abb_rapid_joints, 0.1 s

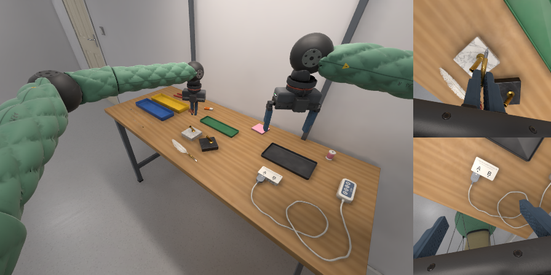R joints 100 56 -84 126 -78 98 -109, 604 -217 282, 0 0 -100, 0 -100 0, 110. L joints 95 26 -98 75 94 -87 44, 939 112 137, -2 5 -100, -7 -100 -5, 7. Torso joints 611. Camera 151 3 583, 79 4 -61, 5 -100 0
T_ROB_R: MoveAbsJ [99.8,56.1,-84.3,126.1,-77.8,97.8,-108.9], vmax, fine, tool0;
T_ROB_R: g_MoveTo 110.0;
T_ROB_L: MoveAbsJ [94.6,26.2,-98.5,74.6,94.3,-87.2,44.2], vmax, fine, tool0;
T_ROB_L: g_MoveTo 6.6;
Set_torso [610.9];

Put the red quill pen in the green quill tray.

T_ROB_L: MoveAbsJ [95.2,24.6,-100.0,74.6,89.9,-84.2,53.9], vmax, fine, tool0;
T_ROB_L: g_MoveTo 0.0;
